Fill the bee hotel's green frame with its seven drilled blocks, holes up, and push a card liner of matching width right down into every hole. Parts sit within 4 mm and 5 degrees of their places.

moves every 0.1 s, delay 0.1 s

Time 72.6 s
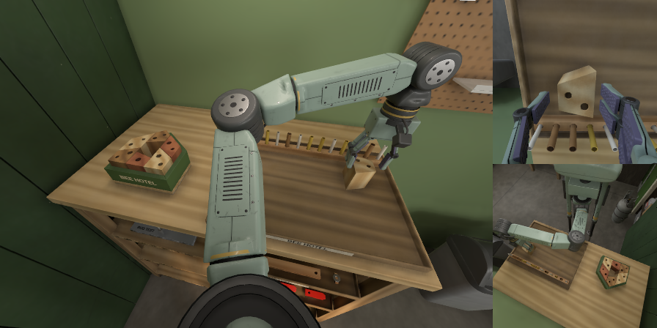C545 R584590344501600499402501522075e496551335 E502545

hold
hold
hold
hold
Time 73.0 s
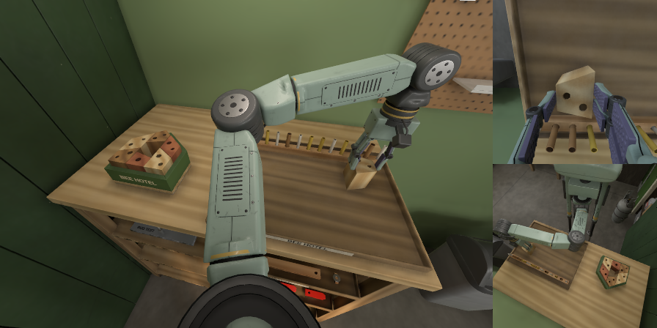C545 R584590344501600499402501522055e496552335 E502545

hold
R500499500
R500497500500500500490
R500493500
R500483500
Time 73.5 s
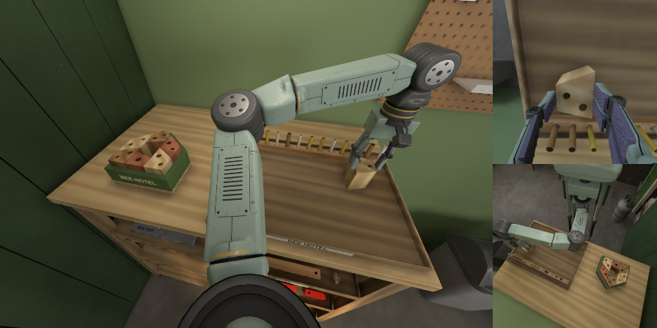C545 R584590344501600499402501522055e496551335 E502545

R499471500
R494461500500497500500
R485457501500492500500
R469457503500483500500
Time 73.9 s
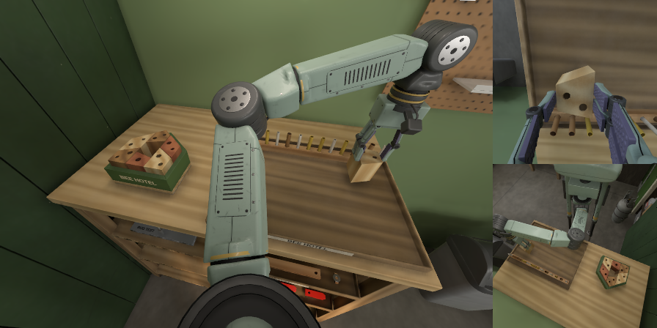C545 R582577345501600499402501519055e496544332 E502545

R454462505500474500500
R442475506500467500500
R437488506499463501500
R434497506499462501500e442491477
